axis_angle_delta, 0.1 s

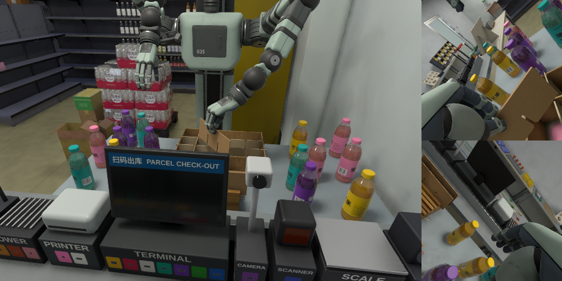R 472 -143 254, 0 0 -100, 100 0 0, 81, tips 13 -10 103, 18 89 104, 3 90 105, -11 90 102. L 510 59 119, 5 -18 -98, -50 85 -18, 0, tips 14 -37 104, 18 -46 105, 2 -45 104, -10 -45 101. Base. Camera 1199 130 468, -86 -10 -49, -12 99 0

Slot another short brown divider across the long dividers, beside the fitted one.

right position: 0.0 0.0 0.0; rotation: 0.03 -1.00 -0.01 0.1
left position: -2.3 -0.2 -0.2; rotation: -0.04 0.04 -1.00 9.5; thumb: 0.5 -3.8 -2.7; index: -0.2 2.5 -1.4; middle: 0.2 1.1 -0.6; ring: 0.0 0.2 -0.1
